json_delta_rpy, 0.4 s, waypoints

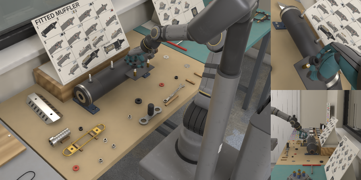R 494 -148 954, 0 0 -100, 94 33 0, 14, tips 14 21 91, 14 57 91, 5 38 53. Base. Camera -286 710 1828, 51 -56 -66, -74 -67 0

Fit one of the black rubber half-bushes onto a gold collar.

{"arm": {"position": {"x": -0.8, "y": -1.1, "z": -4.6}, "grip": 0.00, "thumb": {"thumb_x": -0.4, "thumb_y": 3.2, "thumb_z": -1.4}, "index": {"index_x": 0.9, "index_y": -6.0, "index_z": -2.2}, "middle": {"middle_x": 0.0, "middle_y": 0.1, "middle_z": 0.0}}}
